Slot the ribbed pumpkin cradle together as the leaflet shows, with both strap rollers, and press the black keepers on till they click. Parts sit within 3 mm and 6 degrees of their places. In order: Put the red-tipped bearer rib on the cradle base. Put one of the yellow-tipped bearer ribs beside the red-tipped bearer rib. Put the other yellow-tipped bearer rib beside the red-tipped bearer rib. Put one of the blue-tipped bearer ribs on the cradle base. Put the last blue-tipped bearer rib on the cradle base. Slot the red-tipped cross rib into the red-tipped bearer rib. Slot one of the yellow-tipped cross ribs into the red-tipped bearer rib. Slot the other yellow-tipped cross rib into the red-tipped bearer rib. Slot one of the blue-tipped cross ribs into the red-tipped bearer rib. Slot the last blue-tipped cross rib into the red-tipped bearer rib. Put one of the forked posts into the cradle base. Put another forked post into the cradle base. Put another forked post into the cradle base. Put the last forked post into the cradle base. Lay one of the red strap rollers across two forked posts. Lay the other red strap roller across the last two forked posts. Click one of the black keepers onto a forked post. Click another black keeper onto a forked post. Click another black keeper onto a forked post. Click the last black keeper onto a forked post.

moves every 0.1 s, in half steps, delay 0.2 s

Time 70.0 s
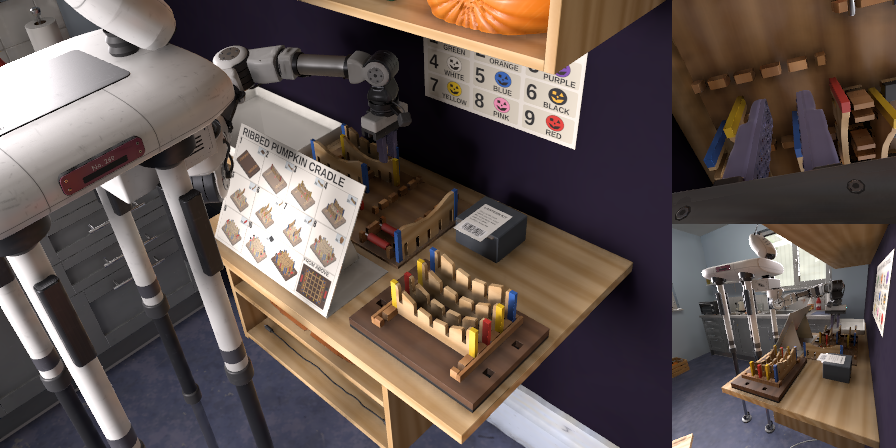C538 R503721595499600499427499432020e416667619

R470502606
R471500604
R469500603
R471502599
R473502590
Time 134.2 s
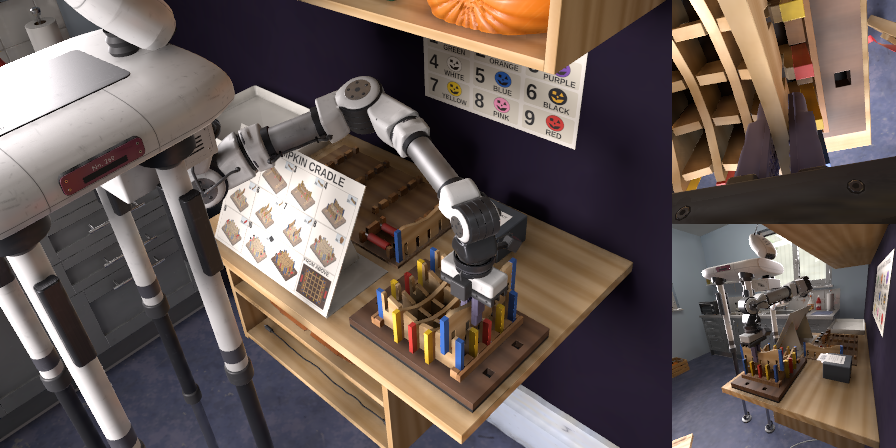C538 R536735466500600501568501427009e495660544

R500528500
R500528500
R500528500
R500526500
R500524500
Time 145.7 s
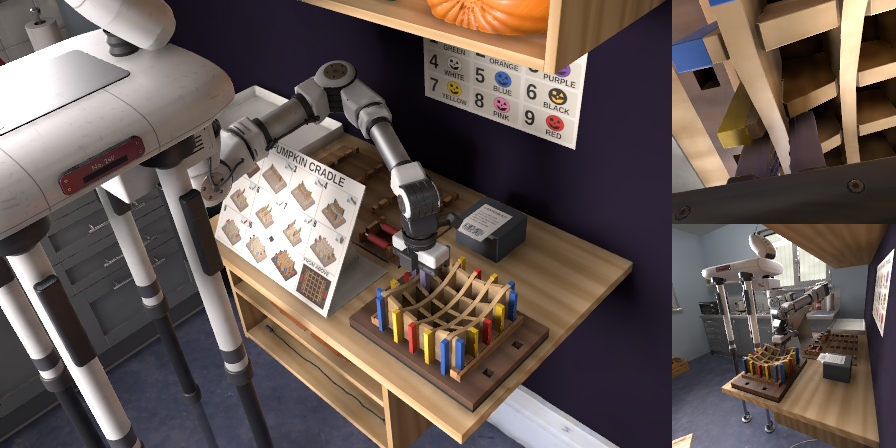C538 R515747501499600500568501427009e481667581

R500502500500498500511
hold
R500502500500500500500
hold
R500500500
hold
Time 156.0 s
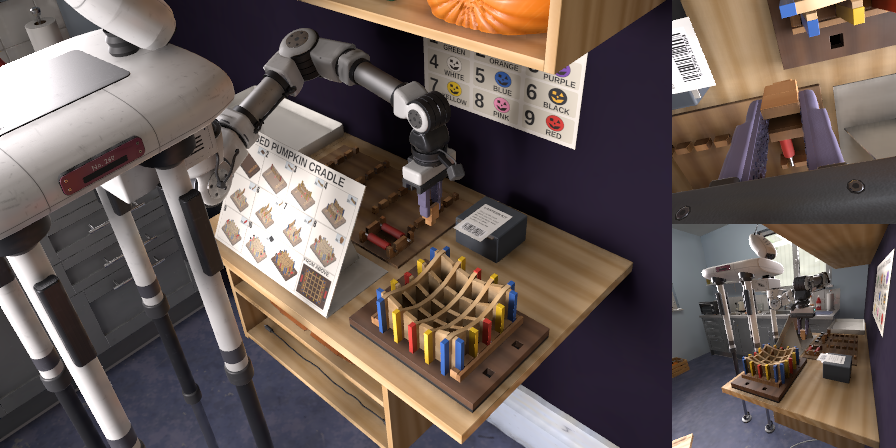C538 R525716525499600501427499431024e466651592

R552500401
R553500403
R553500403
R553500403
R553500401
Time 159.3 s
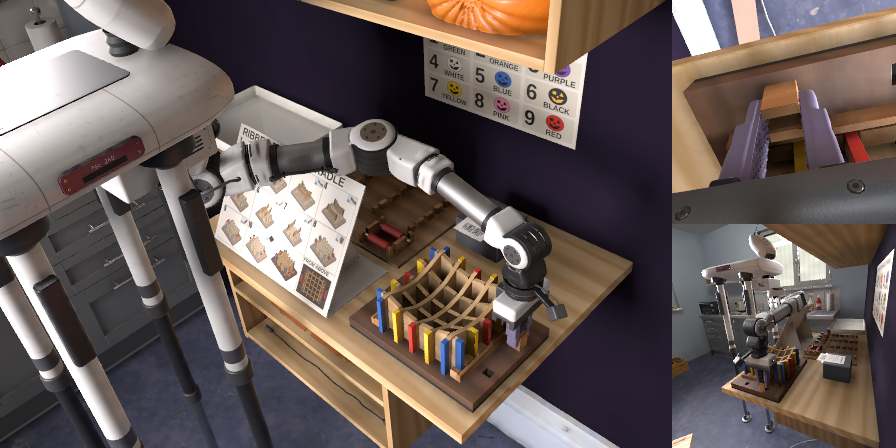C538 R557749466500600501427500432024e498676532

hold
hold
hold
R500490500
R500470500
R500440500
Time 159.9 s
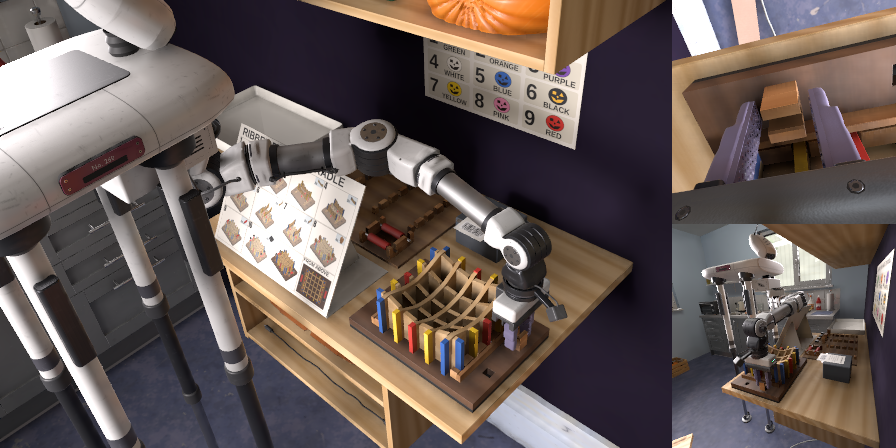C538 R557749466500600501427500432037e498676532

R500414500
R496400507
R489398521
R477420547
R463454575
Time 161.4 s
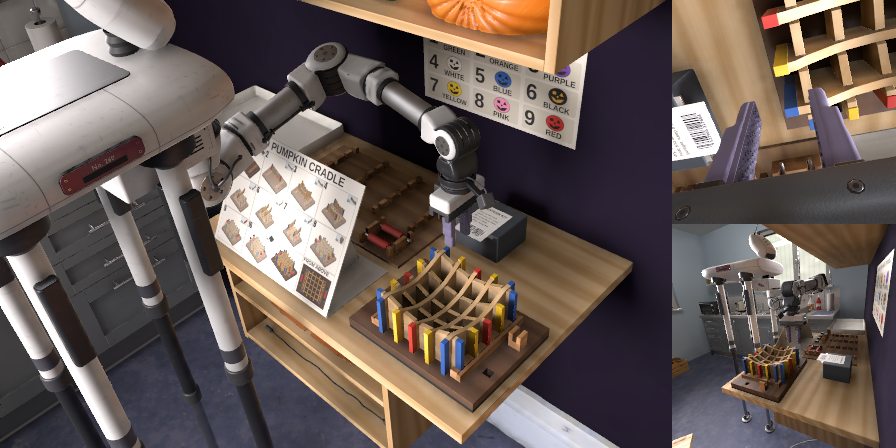C538 R532721515500600501427500432037e473654586

R443500597
R441500596
R438500592
R435500590
R431502589
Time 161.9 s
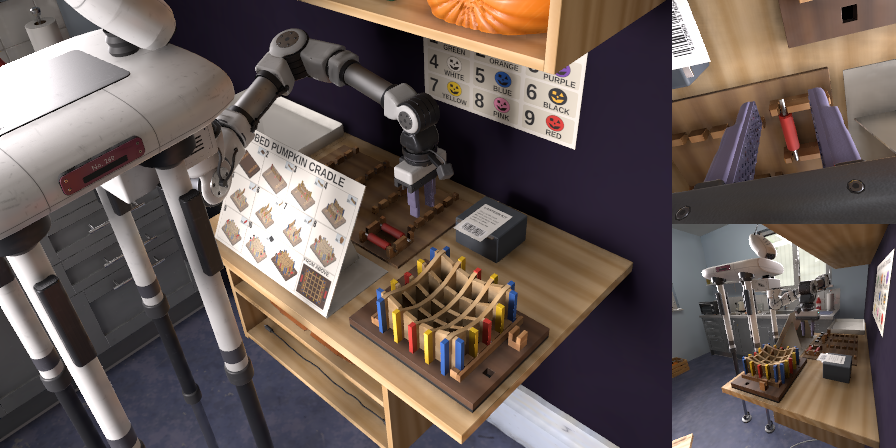C538 R518721538500600500427500432037e455653602

R430500588
R428500587
R427500584
R427502584
R427500584
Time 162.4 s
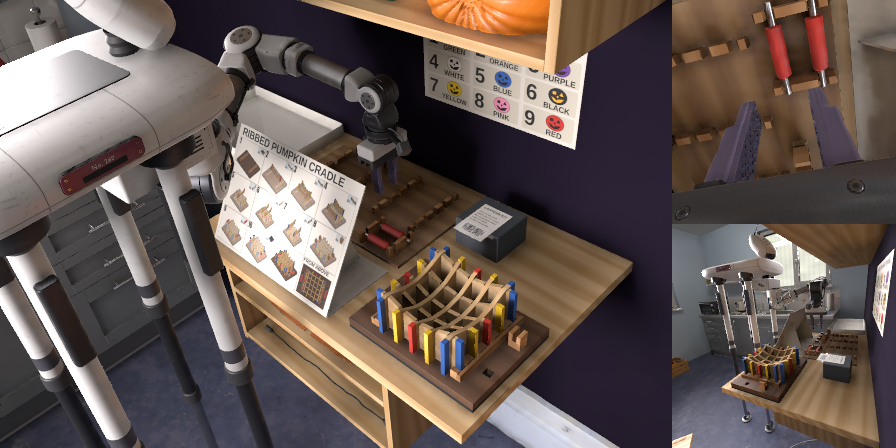C538 R497721564500600500427500432037e420655615

R427500584
R426500586
R428502587
R429502585
R437520573
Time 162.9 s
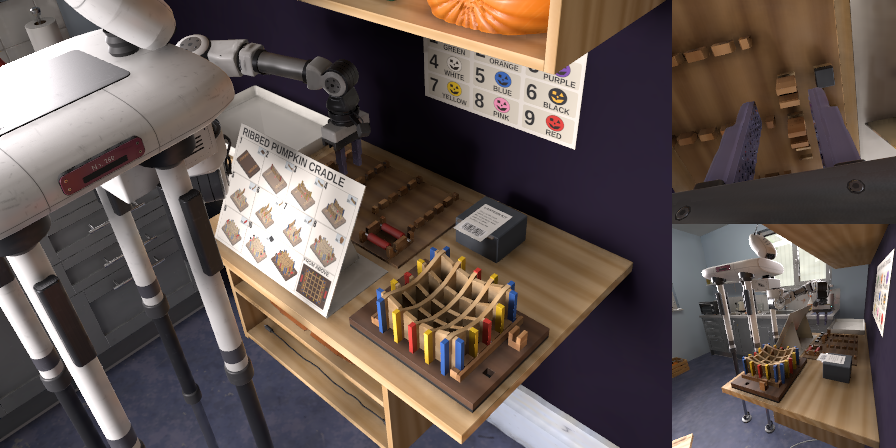C538 R478721587500600500427499432037e390658615

R452552556
R470572534
R486574515
R498560504
R501542498
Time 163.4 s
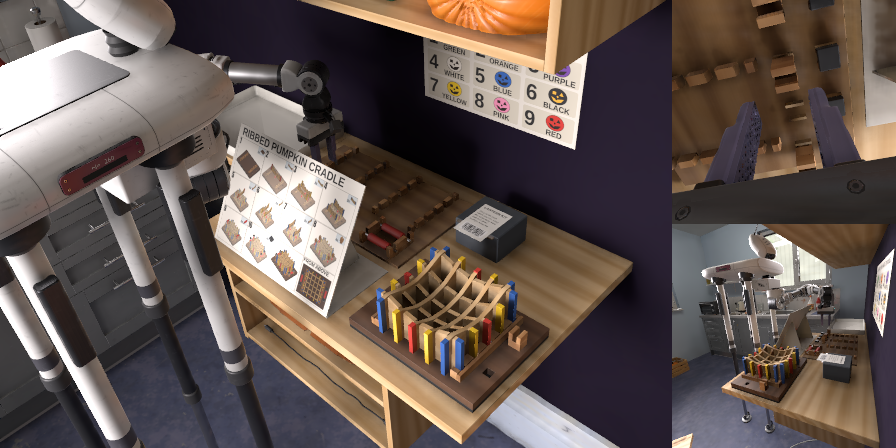C538 R465732601499600499427499432037e376667613

R501524498
R500510500
hold
hold
R500512500
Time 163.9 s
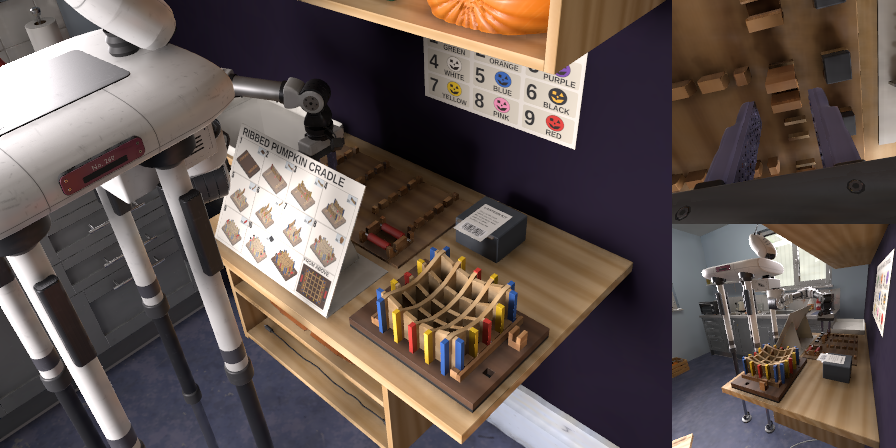C538 R465740601499600500427499432037e377670614

R500526500
R500536500
R500536500
R500530500
R500520500
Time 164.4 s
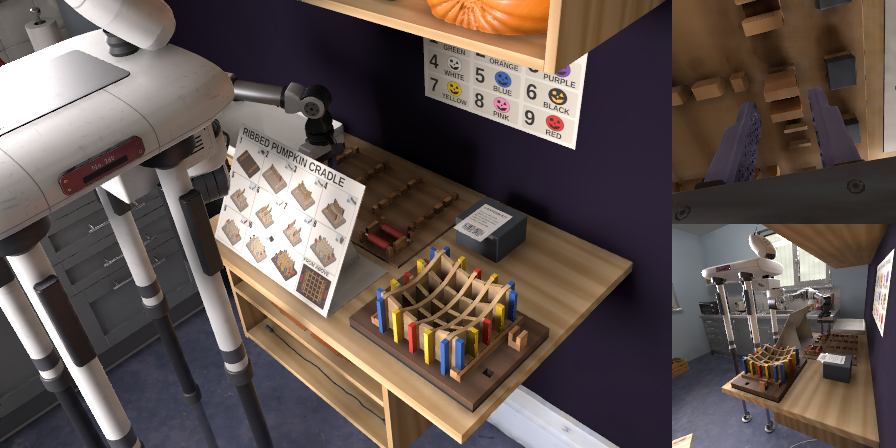C538 R465746601499600500427499432037e377673615

R500510500
hold
hold
hold
R500500500500500500464
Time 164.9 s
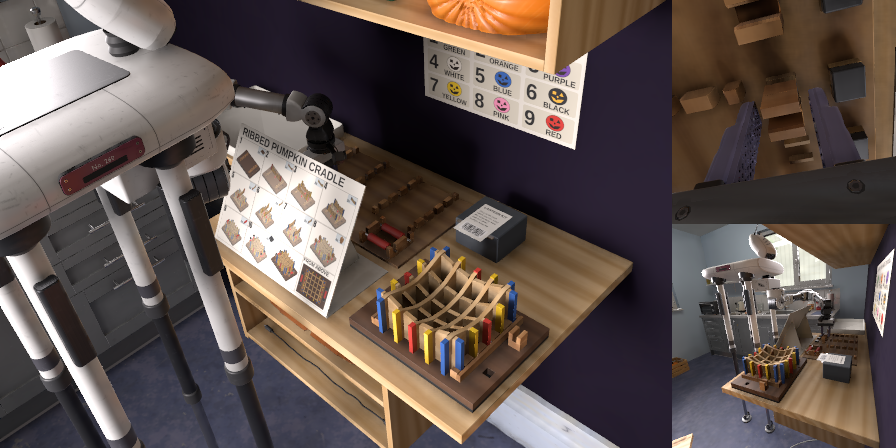C538 R464749601499600500427499432037e378674615

hold
hold
hold
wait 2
R500488500
R500468500
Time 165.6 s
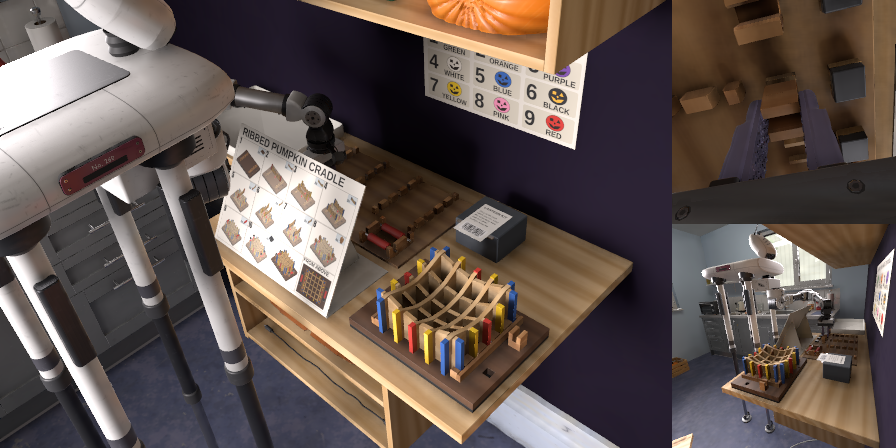C538 R464750601499600500427499432024e378674615

R500440500
R500414500
R501398498
R505392494
R521404475
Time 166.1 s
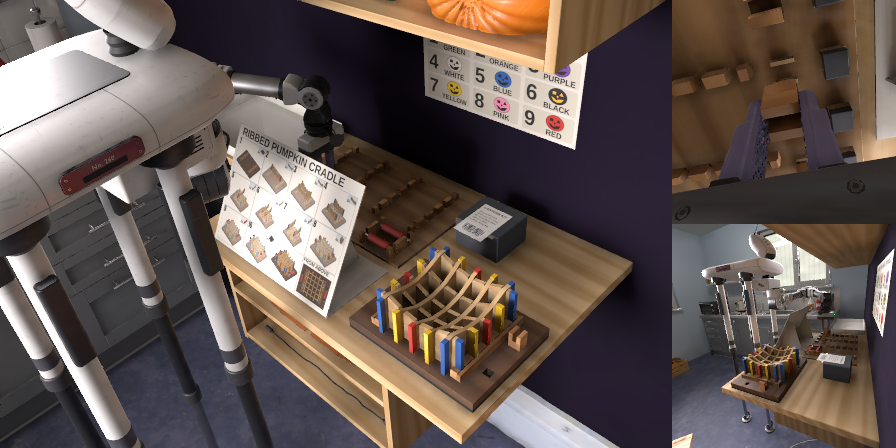C538 R465732601499600500427500432024e376665613

R543428450
R560456429
R568482418
R572496413
R573500411
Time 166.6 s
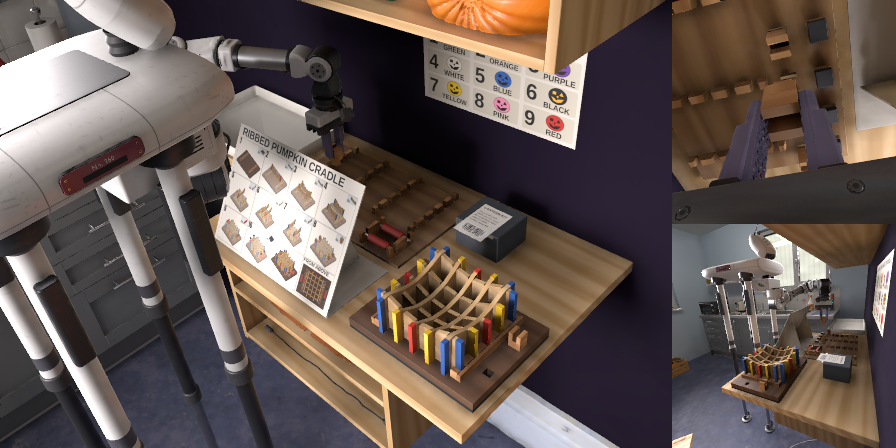C538 R476715587499600500427499432024e391654614

R573500411e613492502
R572500413e616520504
R572500413e618524496
R572502413
R571500410
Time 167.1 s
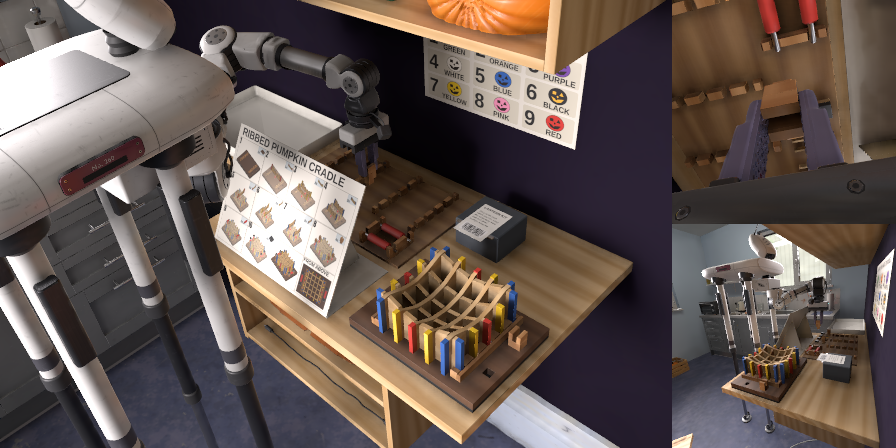C538 R496715564499600500427499432024e422654615

R570500410
R567500410
R562500408
R555498402
R551500398
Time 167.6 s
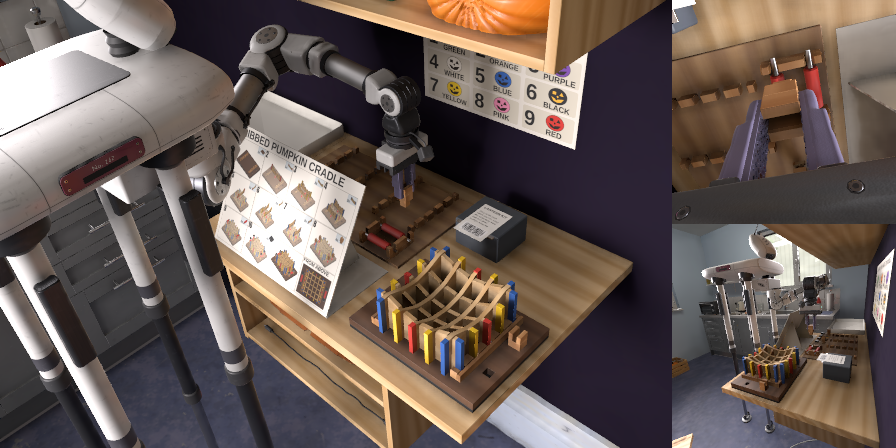C538 R514716540499600501427499431024e451652603

R545500395
R539500394
R534498392
R527500391
R526500390
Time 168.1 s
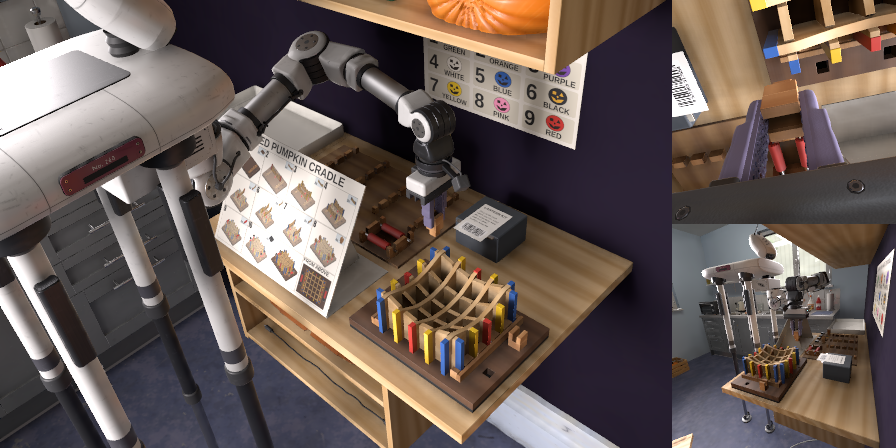C538 R526716513499600501427500431024e473651584

R526500390
R526500390
R524500389
R526500390
R526500390
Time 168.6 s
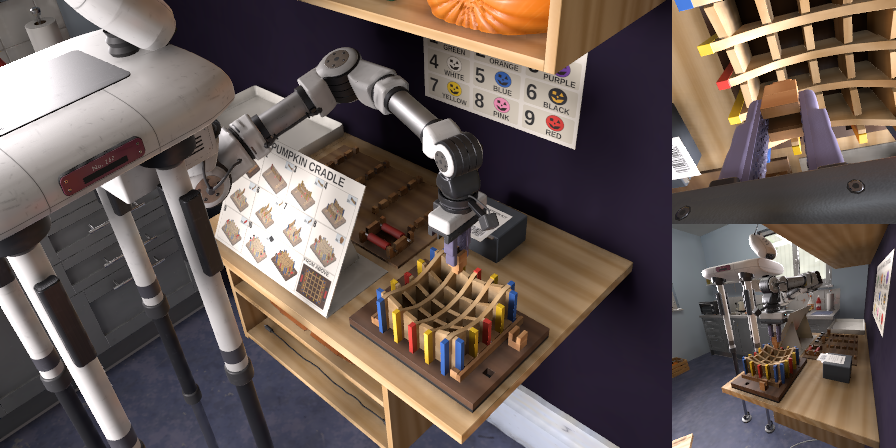C538 R533716483499600501427500431024e488653560

R526502390
R526502390
R521524408
R515560438
R509582469
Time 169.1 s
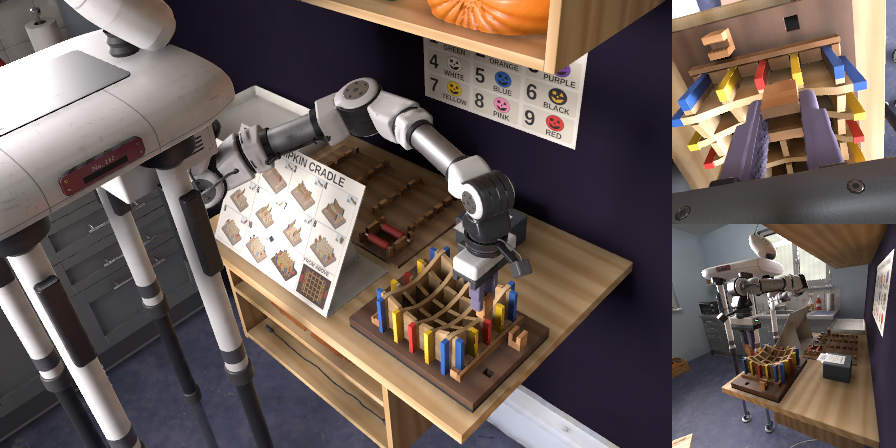C538 R539716457499600501427500431024e494656537

R505580489
R501564498
R499544502
R499526502
hold
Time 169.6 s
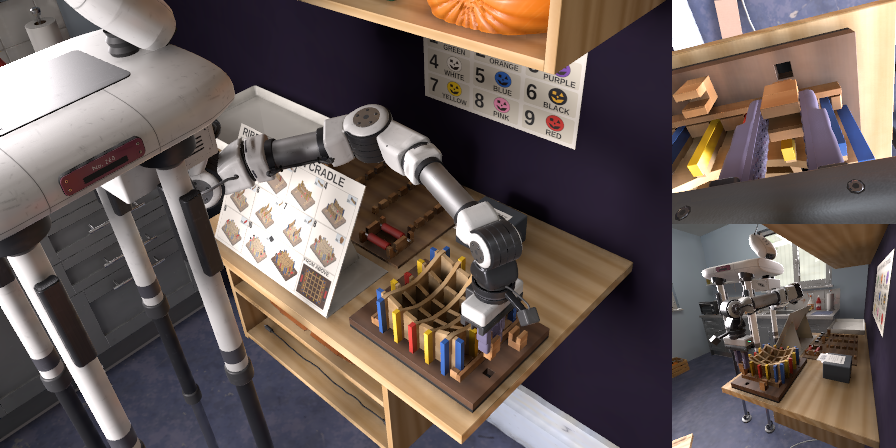C538 R541735450500600501427500432024e497667528

hold
hold
R500516500
R500532500
R500540500
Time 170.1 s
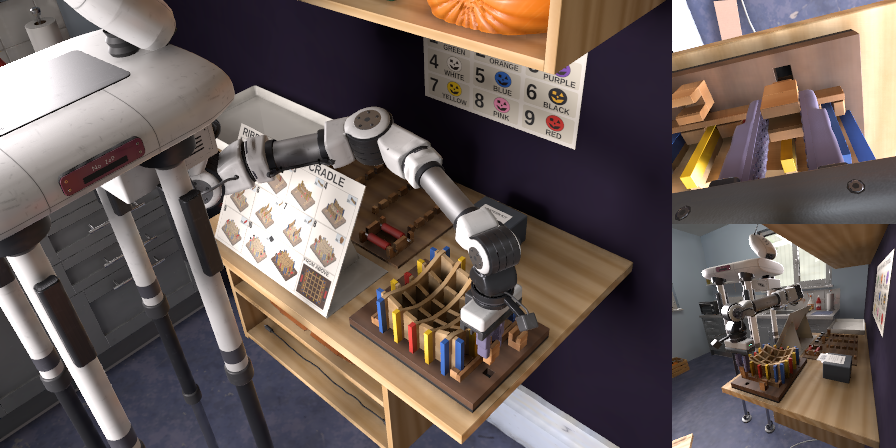C538 R541737451500600501427500432024e497668528

R500538500
R500532500
R500526500
R500522500
R500518500
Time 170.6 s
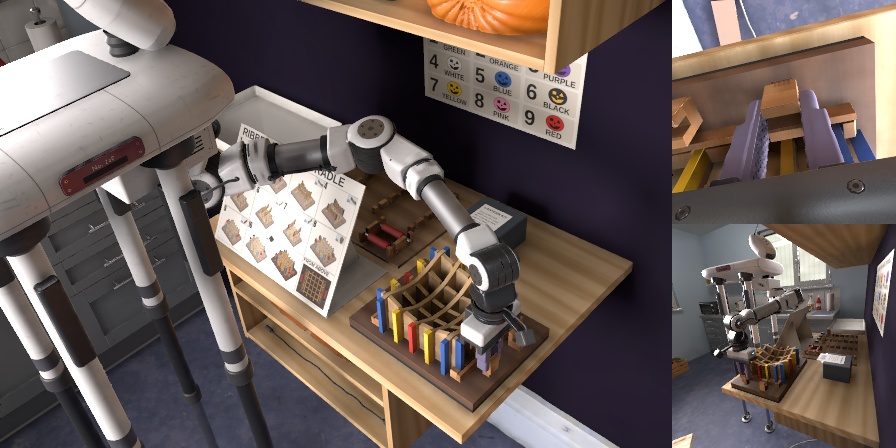C538 R541747451500600501427500432024e498673528

R500510500
hold
hold
R500502500500500500513
hold
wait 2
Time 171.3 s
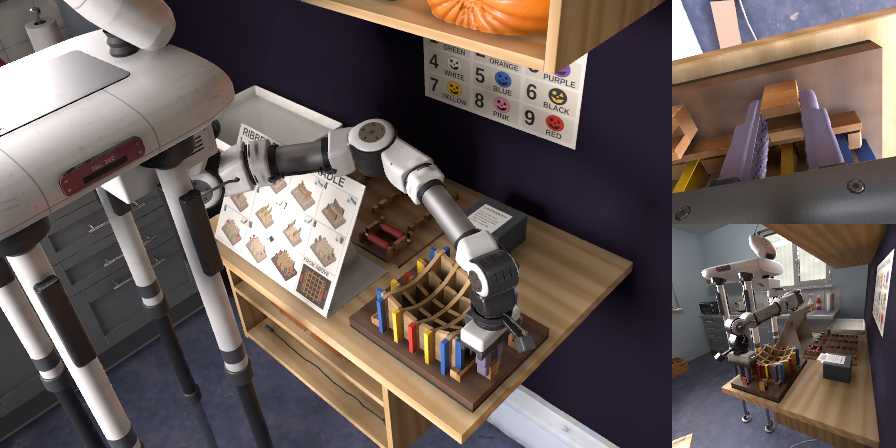C538 R541749451500600501427500432029e498674528

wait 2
R500490500
R500470500
R500444500
R500418500
R499404506
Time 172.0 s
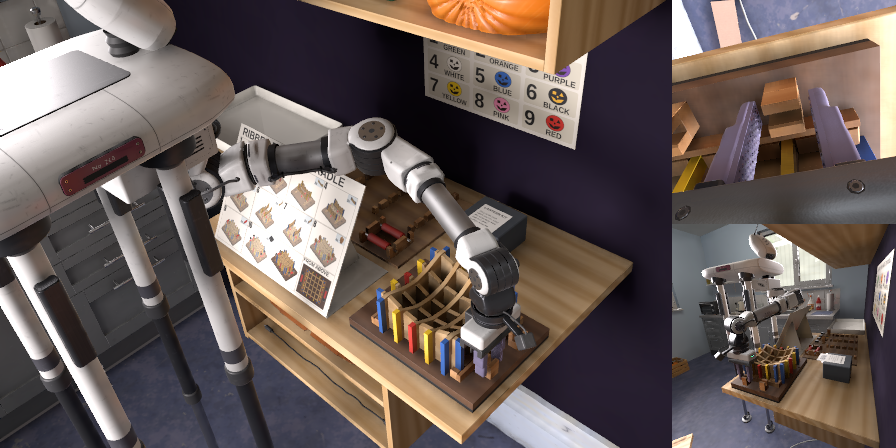C538 R541745451500600501427500432037e498671528

R498398517
R494418544
R487450576
R482480598
R481494606
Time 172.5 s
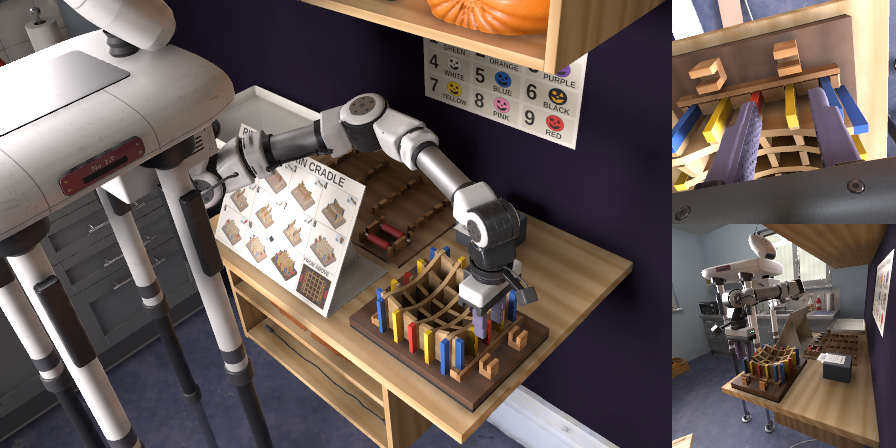C538 R540722457500600501427501432037e495659538

R481500606
R481500606
R482500607
R482500607
R481502606
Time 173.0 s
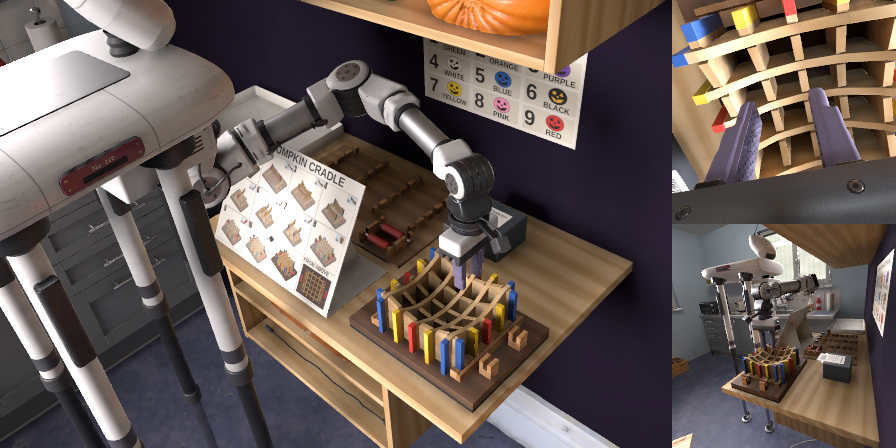C538 R534721485500600500427500432037e487655564

R481502606
R476500606
R473500605
R466500604
R461500601
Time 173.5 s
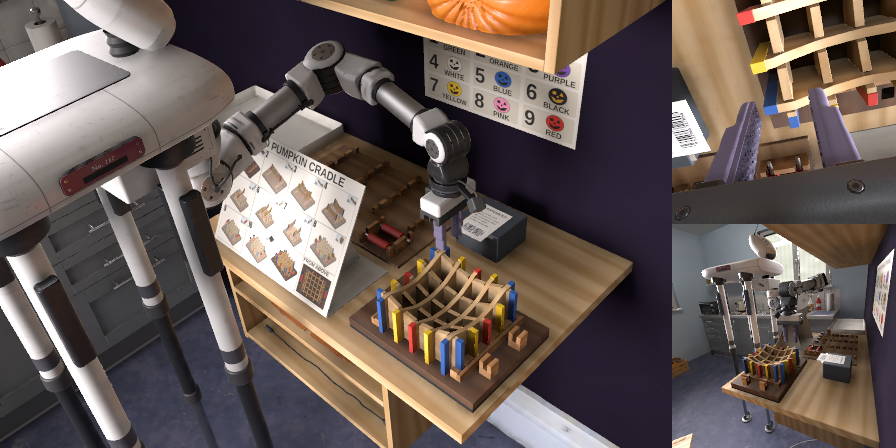C538 R528721514500600500427500432037e473654587

R454500598
R448500595
R443500592
R438500588
R435500586
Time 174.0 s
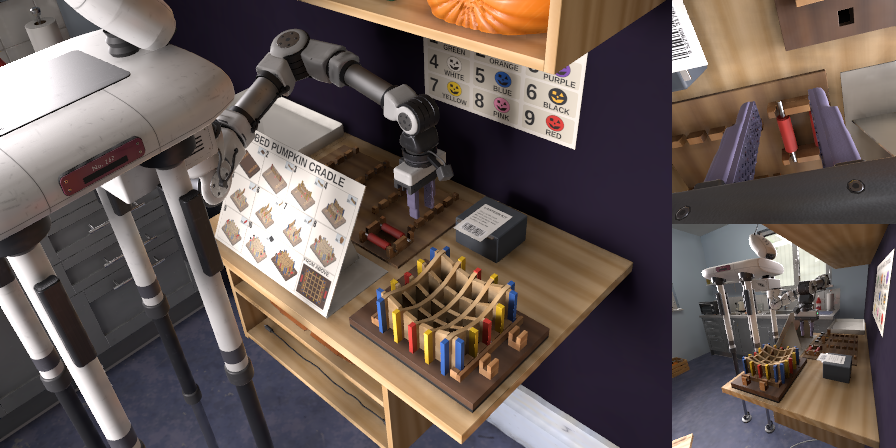C538 R516721540500600500427500432037e451653604

R433500585
R431500584
R431500584
R431502584
R431502584
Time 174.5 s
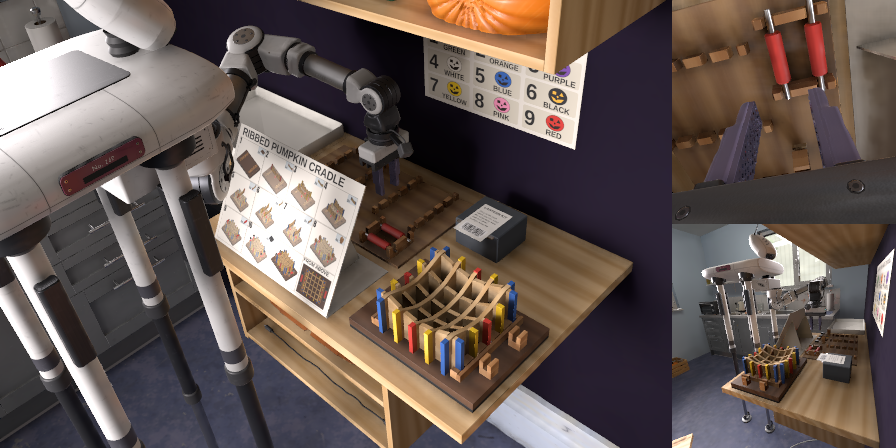C538 R498721562500600500427500432037e422655615

R432502582
R432504582
R442522572
R458554553
R476574530
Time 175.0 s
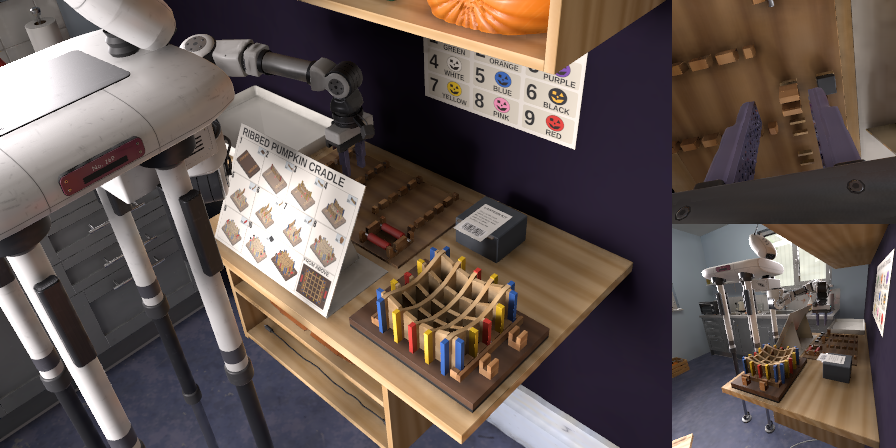C538 R480722584500600500427499432037e395659616

R489572513
R497556501
R501538498
R503522499
R500510500
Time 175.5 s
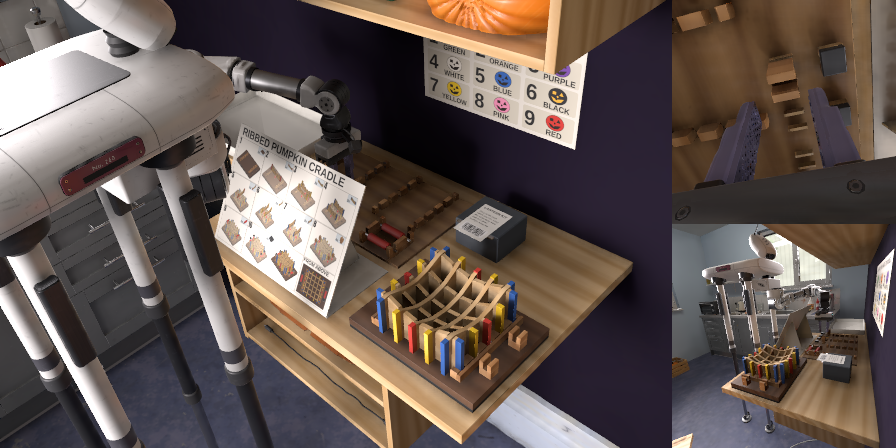C538 R475738590499600500427499432037e391667618

hold
hold
hold
R500514500
R500528500
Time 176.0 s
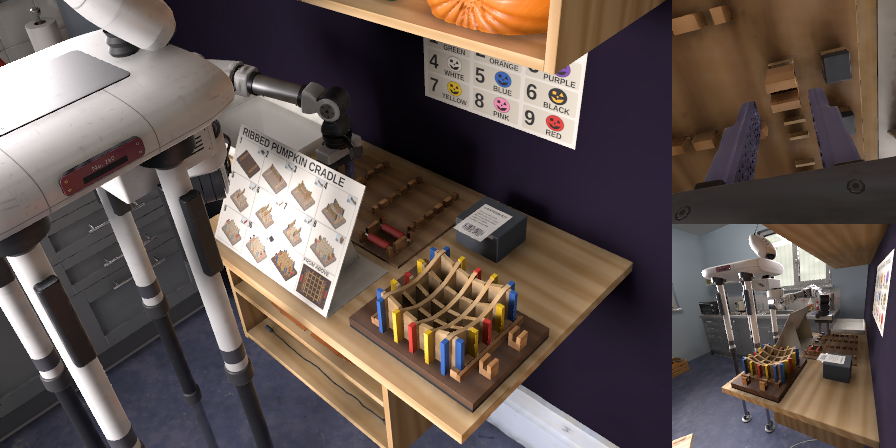C538 R476740589499600500427499432037e392667618

R500536500
R502536501
R500530500
R500520500
hold
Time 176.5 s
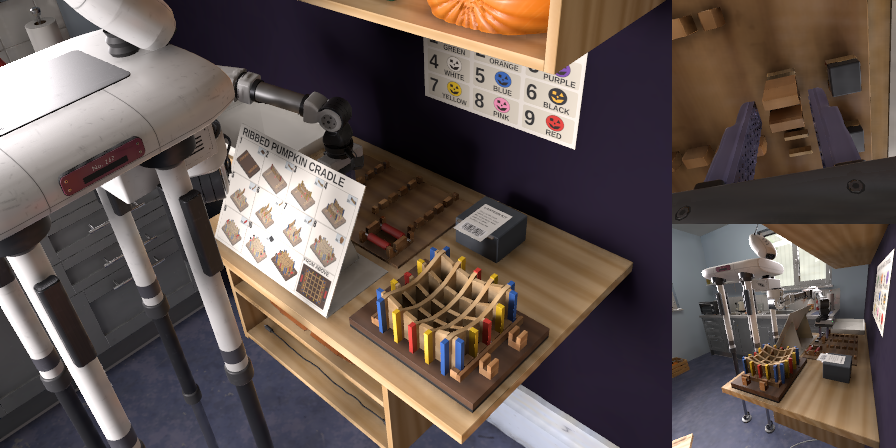C538 R476748590499600500427499432037e393671618

R500502500
hold
hold
R500500500500500500464
hold
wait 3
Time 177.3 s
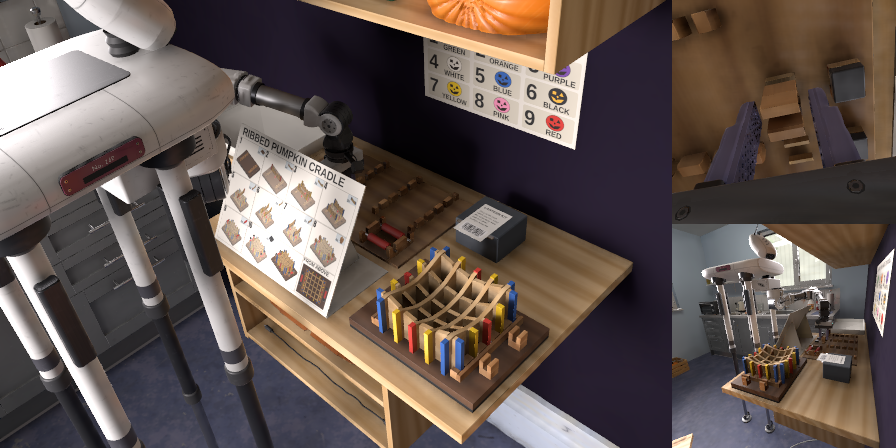C538 R475749589499600500427499432033e393672619

hold
R500490500
R500472500
R499446502
R499422502
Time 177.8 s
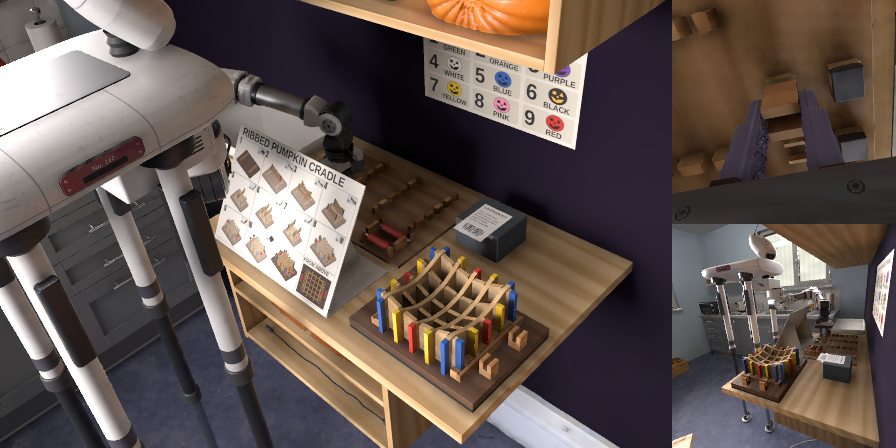C538 R476748589499600500427499432024e393670618

R501406498
R502398496
R514404485
R536418464
R554446444
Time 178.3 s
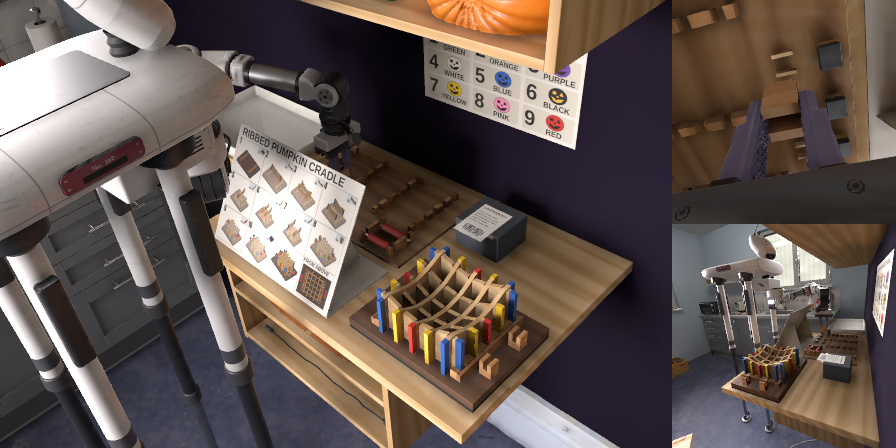C538 R476725589499600500427500432024e391658616

R567474433
R573492425
R574500423
R572500422
R574500423e609518487
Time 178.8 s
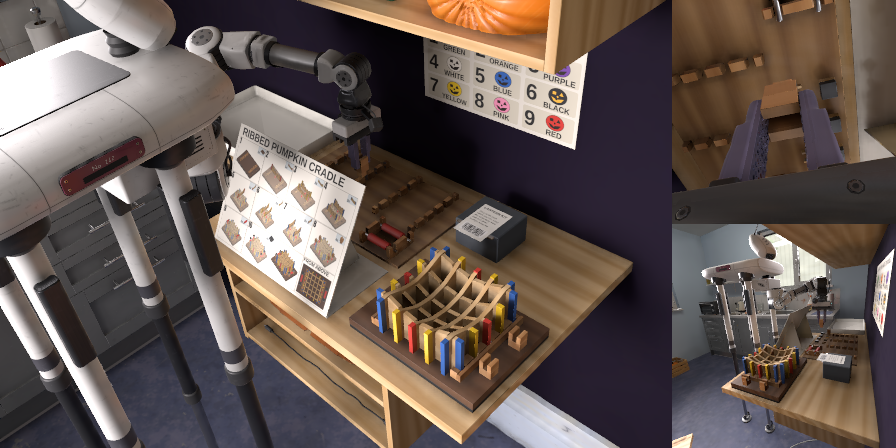C538 R492715573499600500427499432024e416651615

R572500422e610534485
R569502420e605522474
R556500414e595502462
R540500406
R519498400
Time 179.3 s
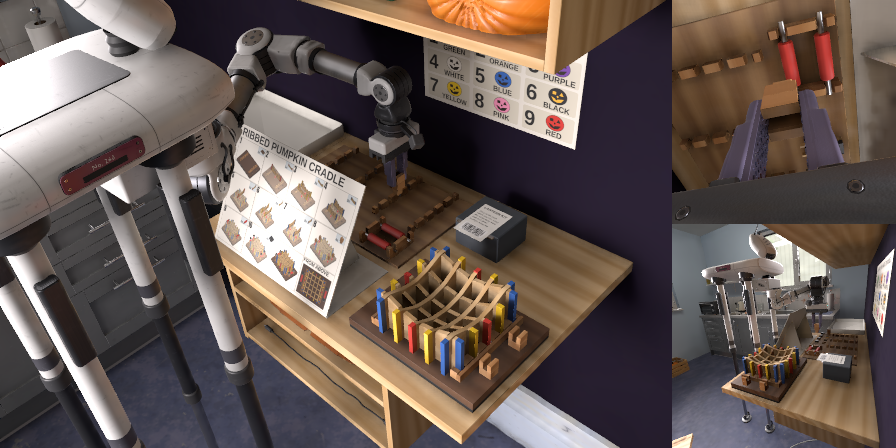C538 R511716552499600500427499431024e445655608

R496500395
R480504396
R477510399
R480532419
R488564452
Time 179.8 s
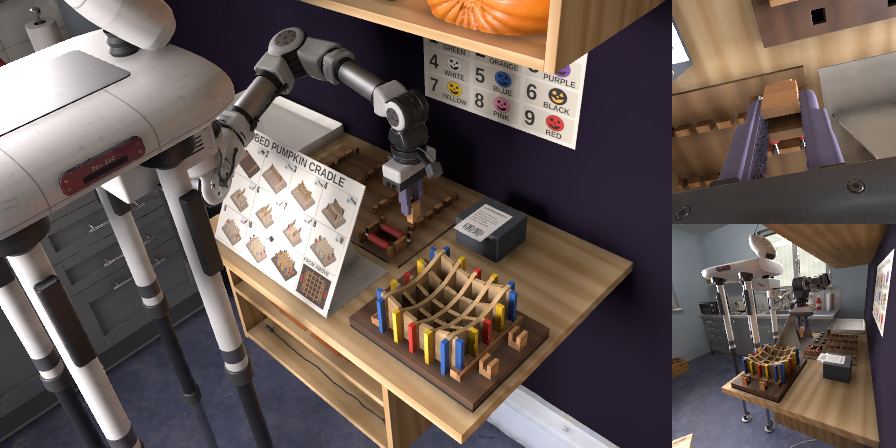C538 R512716525499600501427500431024e461652596

R494580481
R498572495
R498556499
R498538499
R500522500
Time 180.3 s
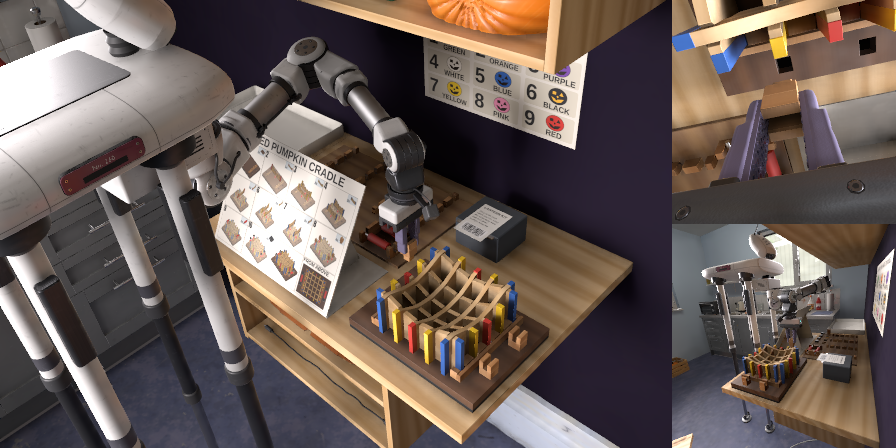C538 R510732516499600501427500432024e468658593

hold
hold
hold
R500516500
R500532500
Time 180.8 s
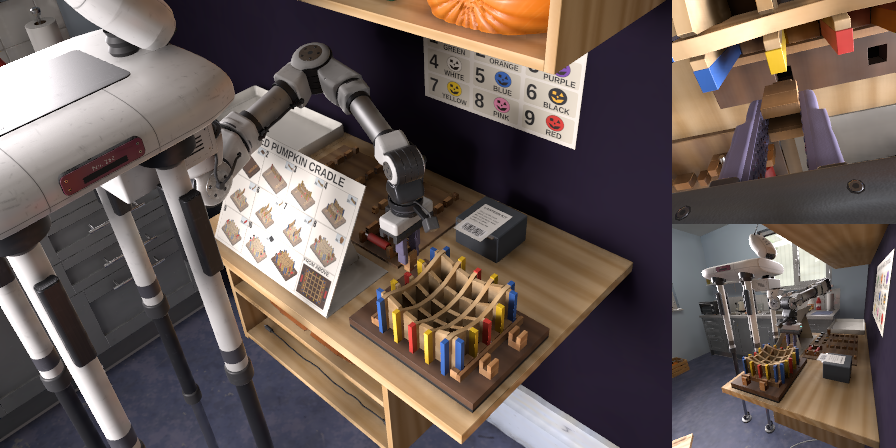C538 R510736516499600500427500432024e468660593

R500540500
R500538500
R500532500
R500526500
R500522500
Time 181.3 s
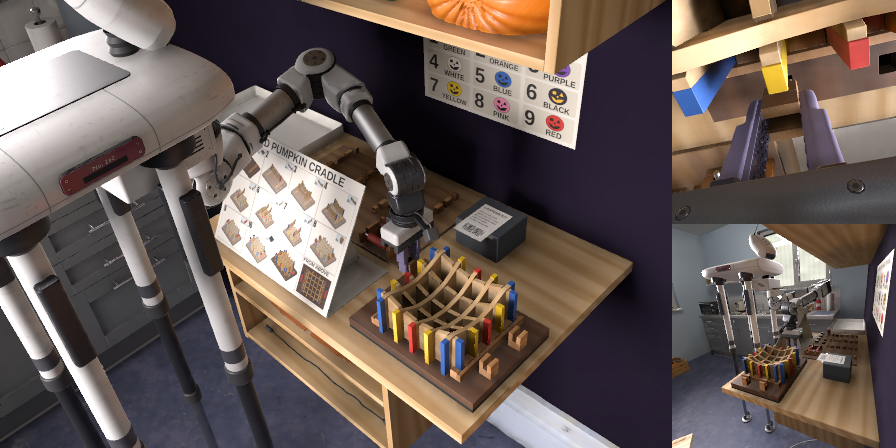C538 R510745516499600500427500432024e470664593

R500520500
hold
R500502500
hold
hold
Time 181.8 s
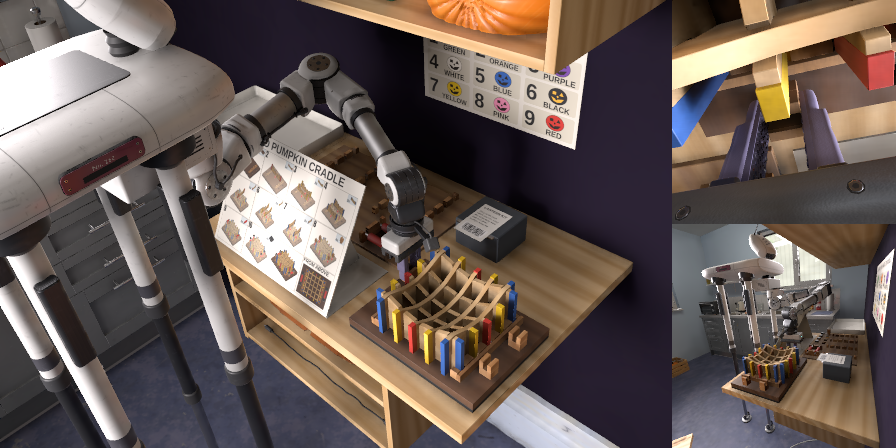C538 R510749516499600501427500432024e471666593

R500502500501500498515
hold
hold
hold
hold
hold
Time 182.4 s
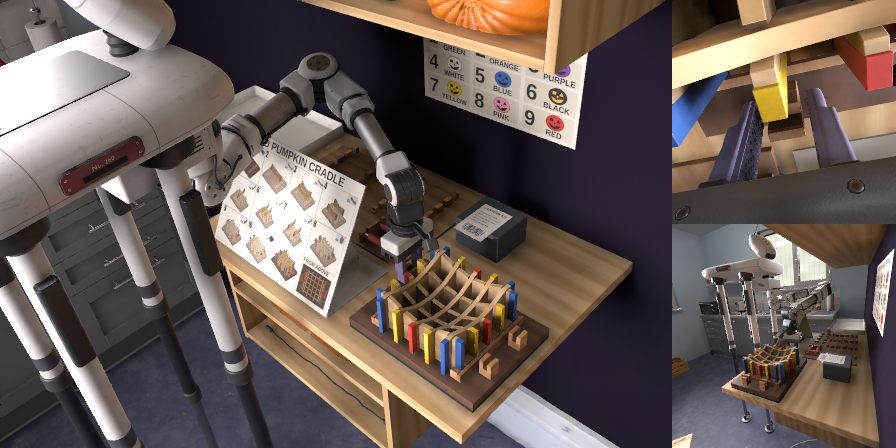C538 R510749516500600501427501432039e471666593

R500488500
R500470500
R500444500
R500420500
R501406507
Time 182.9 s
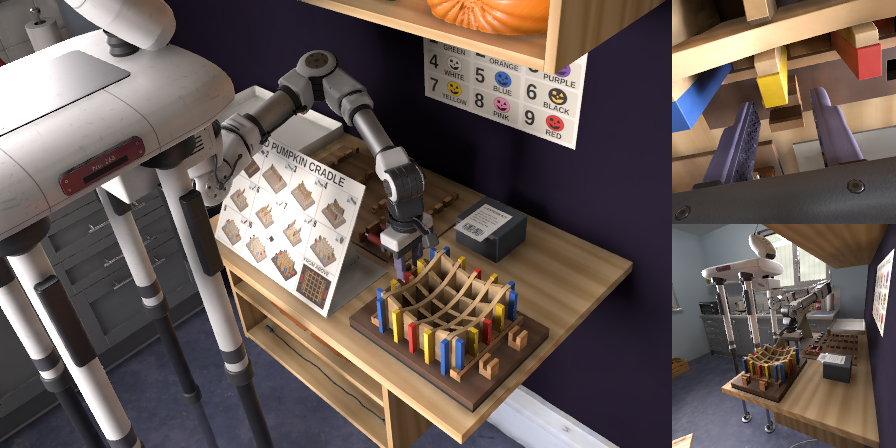C538 R510743516500600501427501432039e470663593

R503400517499496502500
R509418540498488504500
R515452572497480505500
R519480597496474504500
R519494605496470504500
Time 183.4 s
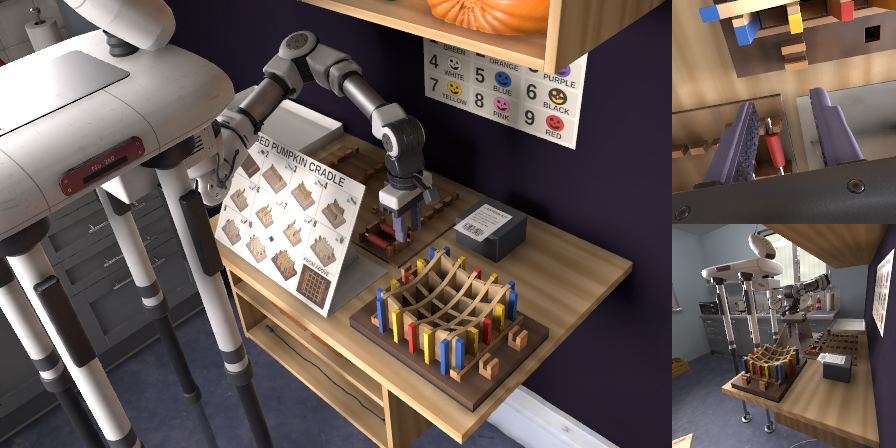C538 R511722522499600500431499428039e463653596

R517498605496470507500
R513500605498470508500
R506502606498468508500
R492502606496466507500
R479500601496466507500
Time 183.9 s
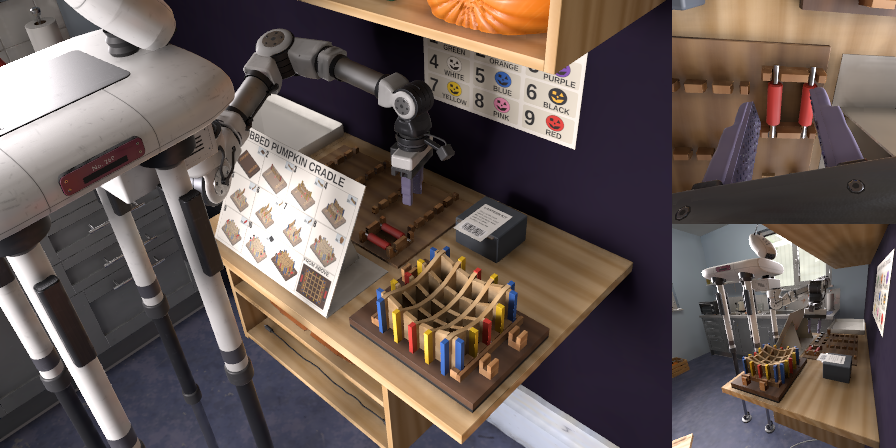C538 R515721553493600495456492410039e446655608

R465500597498464508500
R451500590500464509500
R438500585500466509500
R429500581499466511500
R426500577499466511500
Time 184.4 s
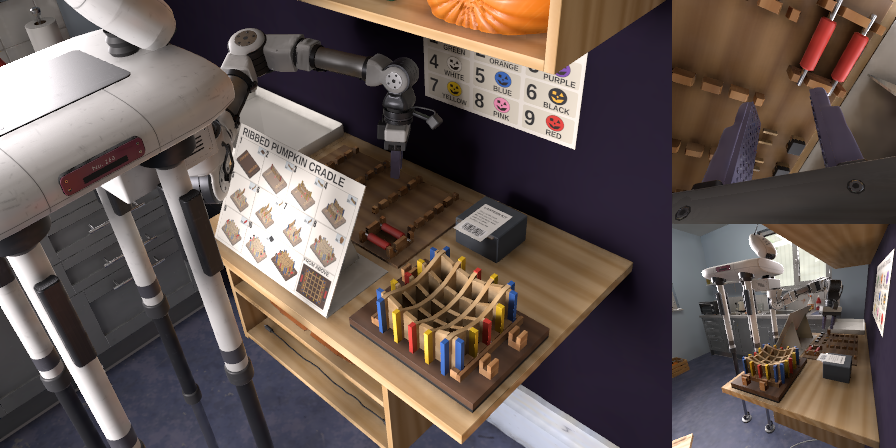C538 R504721578489599490488488401039e427655614

R424500576499466511500
R424500576501466512500
R424498576501466512500
R424498576501466512500
R424500576501466512500
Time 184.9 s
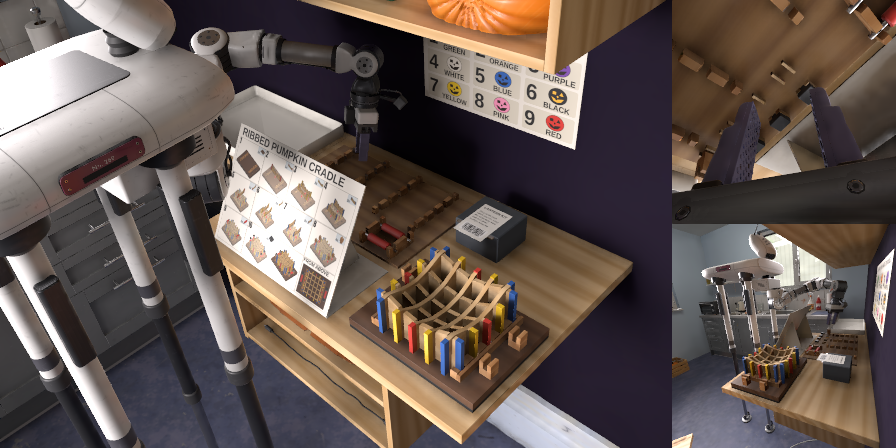C538 R484720598483597485521488403039e405653616

R424500576501466512500
R424500576502466514500
R424500576502466514500
R424502576503466513500
R423506574505468513500
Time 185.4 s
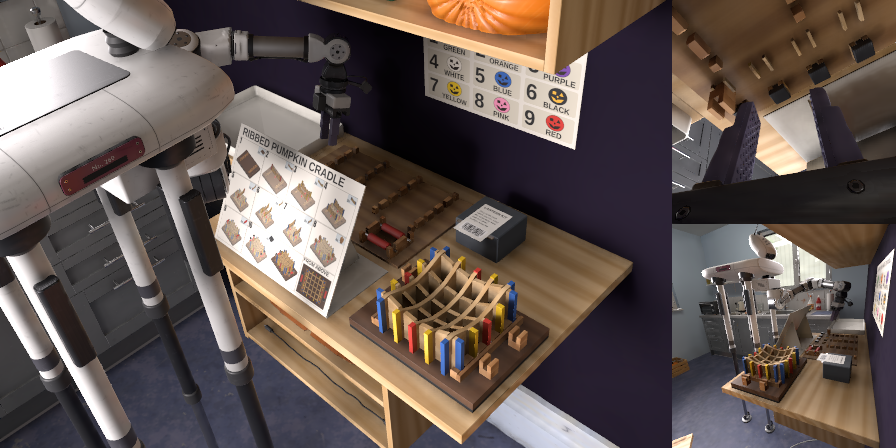C538 R464720618478595479552493415039e389651613

R430526555503474513500
R445556526503482508500
R460574505502490505500
R475570492
R484554488
